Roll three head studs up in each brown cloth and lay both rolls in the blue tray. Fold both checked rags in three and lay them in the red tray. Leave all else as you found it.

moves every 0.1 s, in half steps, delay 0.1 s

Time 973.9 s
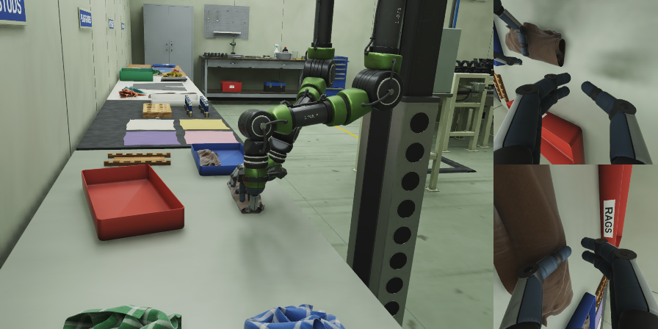C517 R493615568418555482446416489015t500484645i512516646m488516647e563531646 L502609519489584554519555418016t500517645i512484646m488484646e583531533

R479504499
R479504499t500492501
R479504499
R477504499
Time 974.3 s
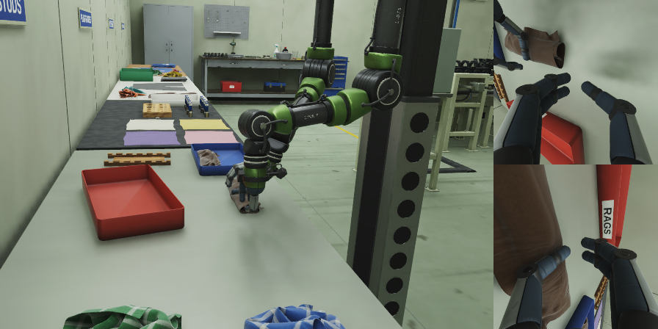C517 R490615568418555482446416489016t500483645i512516646m488516647e563531645 L502609519489584554519555418016t500517645i512484646m488484646e583531533

R477504499
R477504499
R477504499t500494502
R477504499
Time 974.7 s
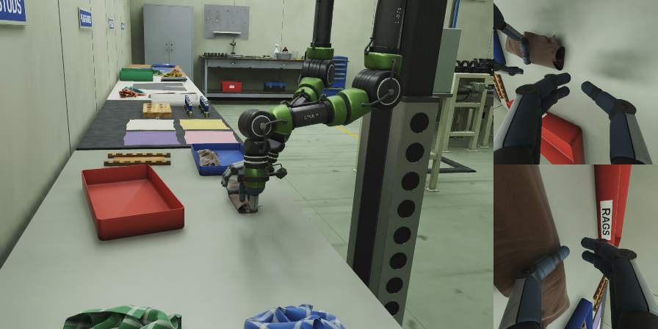C517 R487614567418555482446416489017t500482645i512516646m488516647e562531642 L502609519489584554519555418016t500517645i512484646m488484646e583531533

R477504499
R480504498t500495502
R480504498
R479504499t500496501
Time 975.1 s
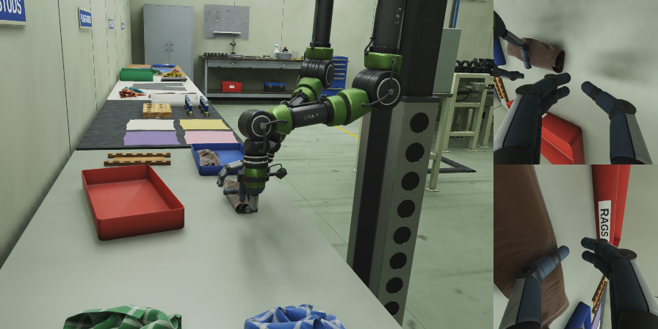C517 R484614566418555482446416489017t500482646i512516646m488516647e561531641 L502609519489584554519555418016t500517645i512484646m488484646e583531533

R481504500
hold
Rt500496501
hold
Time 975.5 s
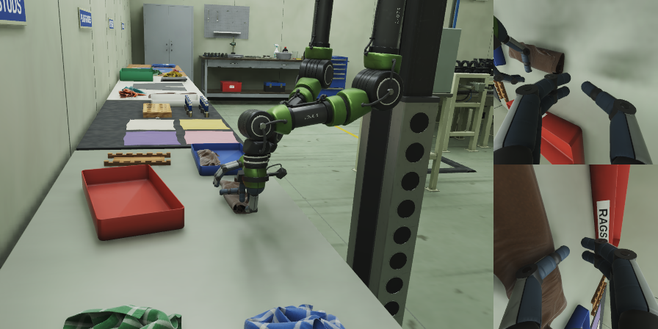C517 R481614566418555482447416489017t500482646i512516646m488516647e560531639 L502609519489584554519555418016t500517645i512484646m488484646e583531533

hold
hold
R505502504
R513504504t500497501
R519504506
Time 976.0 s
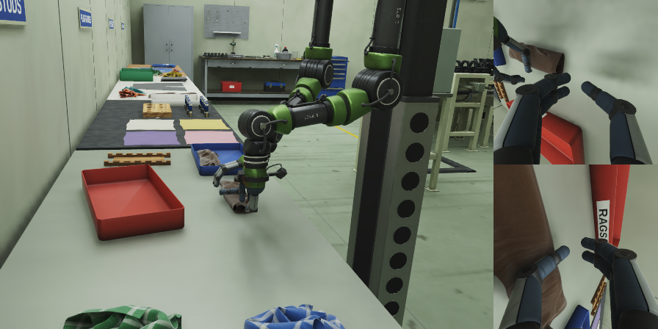C517 R481614566418555482447416489017t500482646i512516646m488516647e560531639 L502609519489584554519555418016t500517645i512484646m488484646e583531533

R521504507
R523504508
R525504508
R525504508
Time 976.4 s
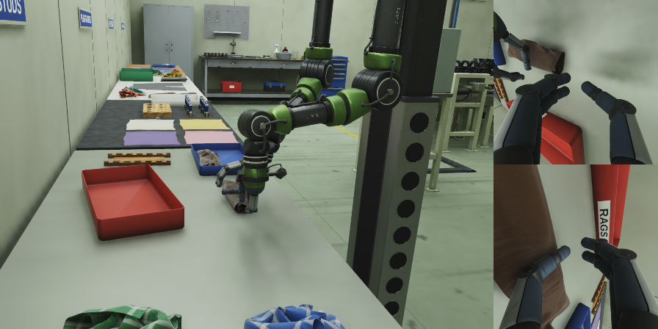C517 R484614566418554482447416489016t500483646i512516646m488516647e561531641 L502609519489584554519555418016t500517645i512484646m488484646e584531533

R523504508
R523504508
R523504508
R523504508t500495501
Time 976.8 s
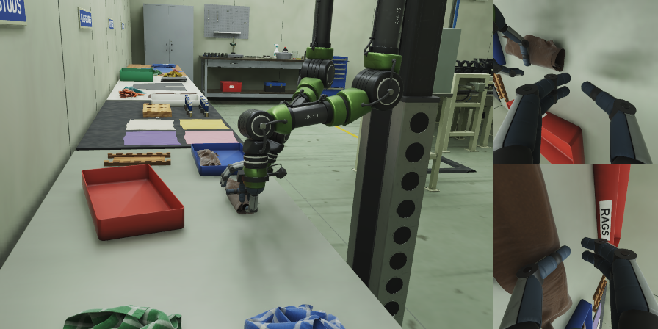C517 R487615567418554482447416489016t500484646i512516646m488516647e562531643 L502609519489584554519555418016t500517645i512484646m488484646e583531533

R524504510
R524504510
R524504510
R525504508
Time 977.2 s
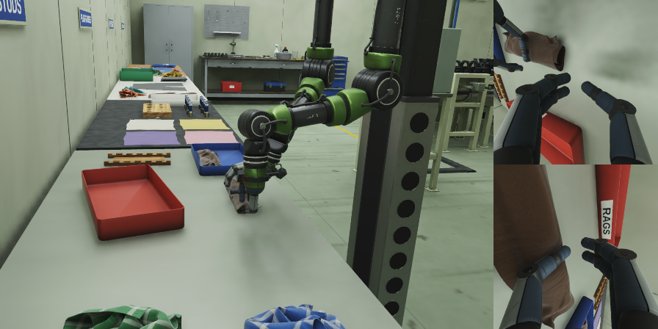C517 R490615568418554482447416489015t500484645i512516646m488516647e563531644 L502609519489584554519555418016t500517645i512484646m488484646e584531533

R525504508t500494501
R525504508
R525504508t500493501
R525504508
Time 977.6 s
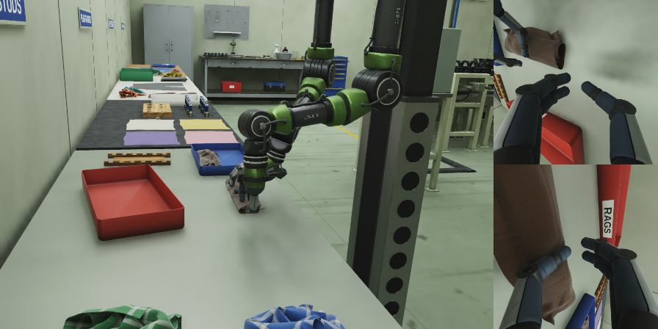C517 R493615568418554482447416489015t500485645i512516646m488516647e563531646 L502609519489584554519555418016t500517645i512484646m488484646e583531533

R525504508t500492502
R523504508
R523504508t500492503
R523504508
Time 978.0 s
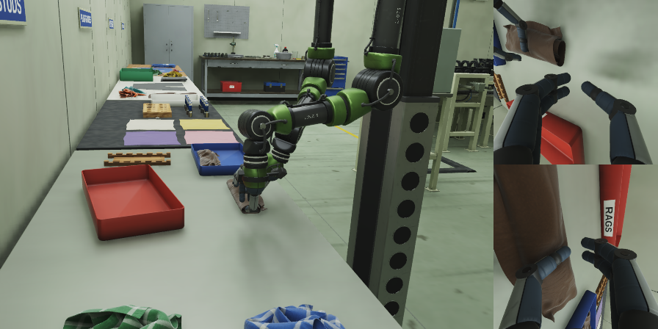C517 R497615569418554482447416489015t500484645i512516646m488516647e564531648 L502609519489584554519555418016t500517645i512484646m488484646e583531533

R522504509
R524504510t500492502
R524504510
R525506508
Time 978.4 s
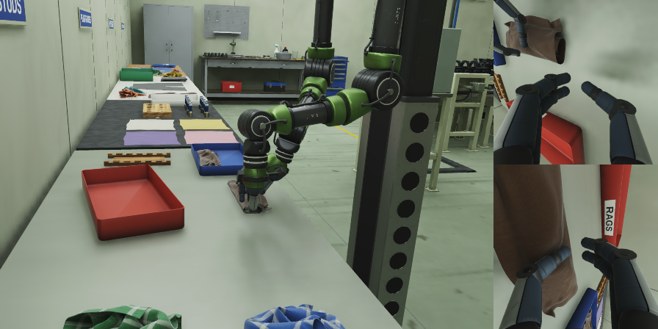C517 R500615570418554482447416489016t500484645i512516646m488516647e564531650 L502609519489584554519555418016t500517645i512484646m488484646e583531533

R525506508
R525504508
R522504509
R516504508t500490503
